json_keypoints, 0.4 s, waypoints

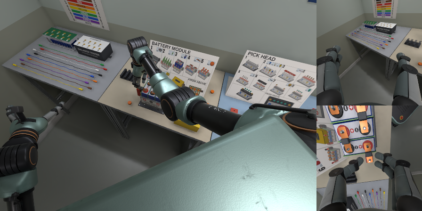R 628 -138 182, -2 4 -100, -64 76 4, 26, tips 0 -22 146, 12 21 146, -12 20 146. L 530 283 348, 93 4 -37, -5 -97 -25, 126, tips 0 75 145, 12 -74 147, -12 -74 147. Base. Camera 117 -25 800, 47 -20 -86, -39 -92 0
{"right": {"points": [630.3, -143.0, 301.7, 642.4, -155.9, 180.8, 613.0, -120.9, 182.8], "thumb": [0.0, -22.4, 146.0], "index": [11.5, 20.9, 146.1], "middle": [-11.5, 20.1, 146.5]}, "left": {"points": [418.9, 277.6, 392.5, 526.4, 212.3, 330.0, 534.3, 353.5, 366.8], "thumb": [0.0, 75.1, 145.4], "index": [11.5, -74.1, 146.5], "middle": [-11.5, -74.1, 146.5]}, "base": [0.0, 0.0, 0.000]}

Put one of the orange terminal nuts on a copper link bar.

{"right": {"points": [561.2, -274.0, 320.1, 577.6, -293.2, 200.1, 549.3, -251.5, 200.2], "thumb": [0.0, -24.7, 145.9], "index": [11.5, 23.4, 146.2], "middle": [-11.5, 23.0, 146.4]}, "left": {"points": [418.8, 277.5, 392.5, 526.3, 212.1, 330.0, 534.2, 353.3, 366.7]}, "base": [-0.1, 0.0, 0.000]}
